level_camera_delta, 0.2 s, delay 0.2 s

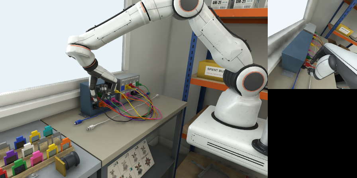R -151 313 820, -11 99 11, 71 0 70, 7, tips 21 47 176, 22 87 178, 9 62 99, -14 56 87, -32 56 80. Base. Camera 427, 2 30 95, 100 -6 0

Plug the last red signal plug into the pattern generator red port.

R500500500500500500493t501506500i501491500m500500507r499501507l502499505 B500500500
